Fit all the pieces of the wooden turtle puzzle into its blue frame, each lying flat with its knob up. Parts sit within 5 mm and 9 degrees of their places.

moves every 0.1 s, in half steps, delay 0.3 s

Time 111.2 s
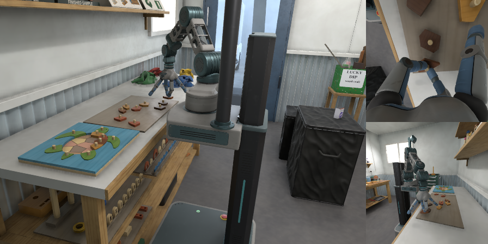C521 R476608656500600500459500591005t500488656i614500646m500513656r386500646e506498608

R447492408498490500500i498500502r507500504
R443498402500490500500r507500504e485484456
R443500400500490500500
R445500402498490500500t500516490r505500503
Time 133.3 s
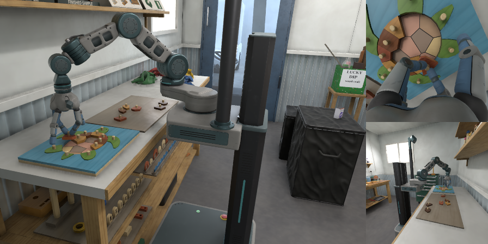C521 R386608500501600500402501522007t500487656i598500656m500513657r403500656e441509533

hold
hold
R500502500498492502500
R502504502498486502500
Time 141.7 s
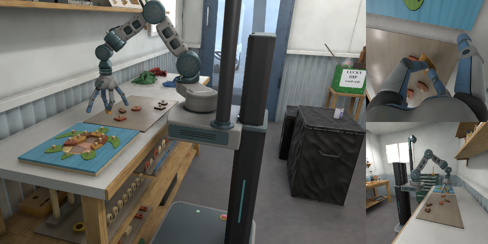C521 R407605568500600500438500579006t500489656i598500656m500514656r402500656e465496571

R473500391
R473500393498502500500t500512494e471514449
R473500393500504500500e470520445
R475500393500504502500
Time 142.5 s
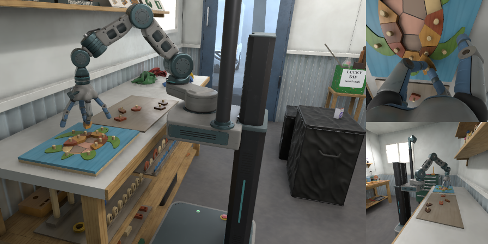C521 R395605519500600500443500582006t500489657i597500656m500514656r403500656e450501545

R479500409m500484491
R482504427500502502500
R486506446t500509495
R491510468
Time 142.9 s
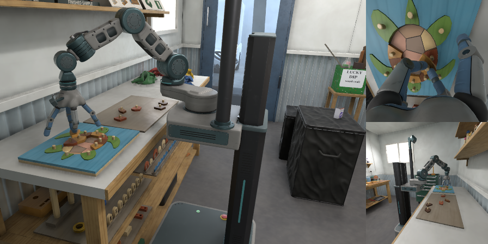C521 R390605497501600500445500583006t500489657i597500656m500514656r403500656e443505531

R496516484m500485492
R498520496
R500522500
hold
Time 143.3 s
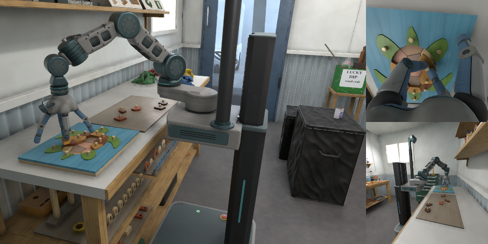C521 R387607489500600500445500584006t500488657i597500656m500514656r403500656e440508526

R500504500
R500500500500502500500
hold
hold
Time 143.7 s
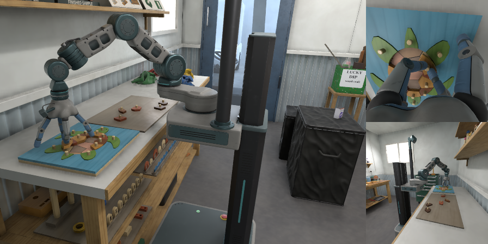C521 R387610488500600500445500584006t500489657i597500656m500514656r403500656e439510524

R502502500500502502500
R504504498500506504500
R502504498
R500504500e500508502
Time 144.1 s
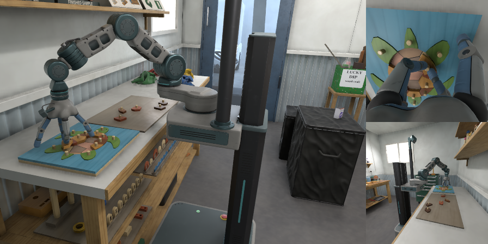C521 R387611488499600500447500585006t500489657i597500656m500514656r403500656e439510524

R500508500
R502510500
R500512500
R498512500
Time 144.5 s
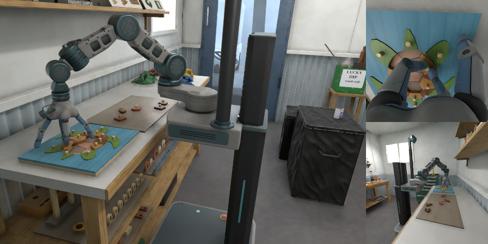C521 R388612488498600500448499586006t500489657i597500656m500514656r403500656e440510524

R498510500500502500500
R498506500
hold
hold
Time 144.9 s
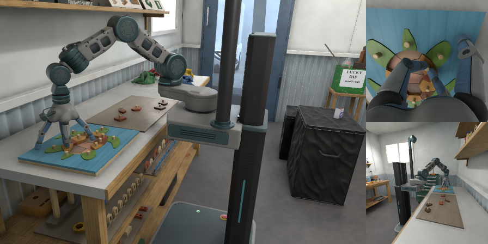C521 R387614488498600500449499586006t500489657i597500656m500514656r403500656e439511524

hold
Rt500504498m500492496
Rt500499500m500499500
Rt500498500m500502500
Rt500496500m500504500
Rt500491500i508500496m500508500r492500496
Rt500491500i515500492m500508500r485500491
Ri515500491m500505501r482500489
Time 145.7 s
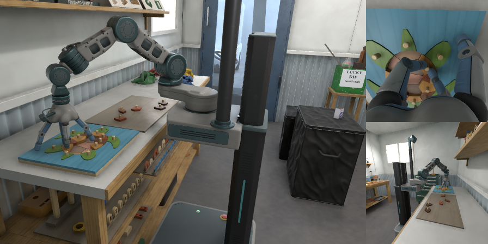C521 R387615488498600500449499586011t500486657i597500656m500516657r403500656e439512524

Rt500498501i514500490r486500491
R500492500i512500491r488500492
R500480500i511500491r490500492
R502472504i507500494
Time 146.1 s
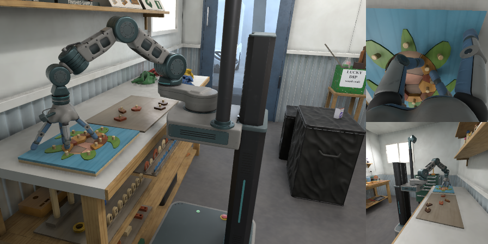C521 R387615488498600500449499586026t500478657i610500649m500523657r388500648e439512524

R504474514i505500496
R507478532r498500498
R513484552500502500500
R520488575500504500500
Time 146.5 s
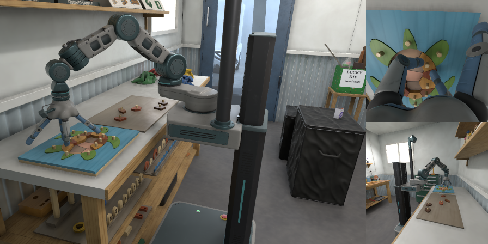C521 R388610489498600500449499586026t500478658i622500639m500523658r377500639e440509526

R523494593500504498500
R525498603500504498500
R525498607500506498500
R527498605e534484565
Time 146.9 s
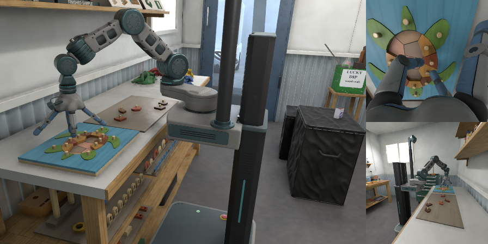C521 R391607504498600500451499587026t500478658i624500638m500523658r376500638e445504536

R527500605502504500500e536488561
R525500605502506500500
R525500605500506498500
R525500605500504498500
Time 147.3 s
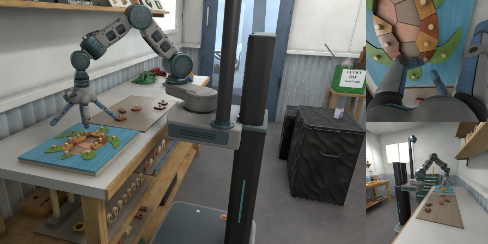C521 R396607524498600500453499588026t500478658i624500638m500523658r376500638e450501546

R525500605500504498500
R525500605500504498500
R525500605500506500500
R527500605
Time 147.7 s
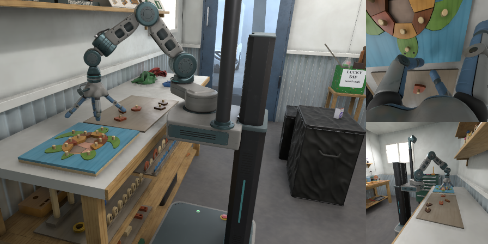C521 R402607547499600500457499590026t500478658i624500638m500523658r376500638e457498559

R527498605500504498500
R525500605500506498500
R525500605
R525500601502504500500e521508545
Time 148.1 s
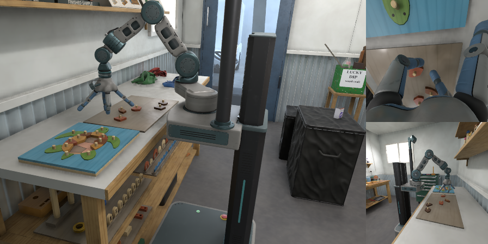C521 R408607569499600500459500591026t500478658i624500638m500523658r376500638e463496570

R523500595502504500500e521510543
R520502581500504500500e515510538
R516504562500504498500
R511506542
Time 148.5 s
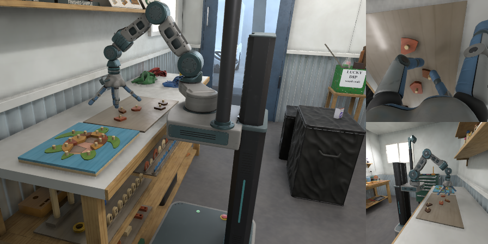C521 R413607592500600500462500593026t500478658i624500638m500523658r376500638e468496580

R505510522
R502514510
R500516504
R500514500
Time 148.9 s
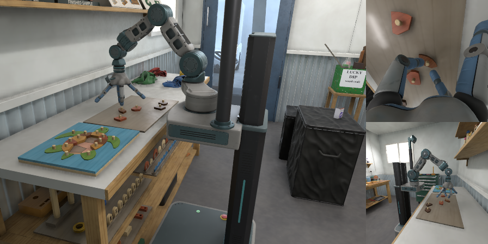C521 R416608604500600500464501593026t500478658i624500638m500523658r376500638e470499587

hold
hold
hold
R500514500t500506500m500495500
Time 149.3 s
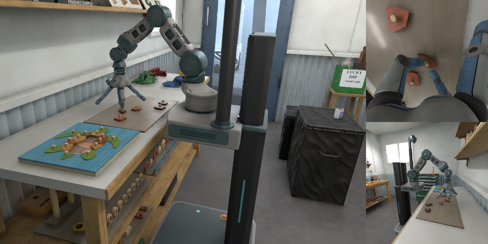C521 R416611605500600500464500593026t500478658i624500638m500523658r376500638e469500588

R500528500
R500524500t500506500m500494500
R500510500t500505500m500494500
R500502500t500504498m500495498
